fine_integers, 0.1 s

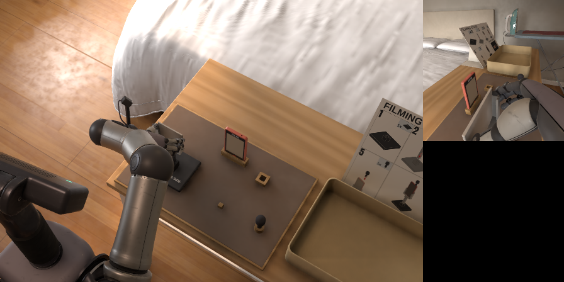R 521 67 213, 75 4 -66, 1 -100 -5, 76, tips 13 -7 104, 18 81 105, 4 83 105, -10 76 102. Base. Camera -84 -505 1513, 43 30 -85, 57 -82 0
52111,6679,21279,-28156,127,-12733,7623,1297,-681,10436,1781,8137,10534,358,8268,10521,-1035,7553,10199,0,0,0

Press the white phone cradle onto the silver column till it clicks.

52135,6651,21159,-28159,136,-12715,8060,1300,-964,10360,1692,8427,10526,311,8554,10514,-1035,7857,10199,14,-6,0
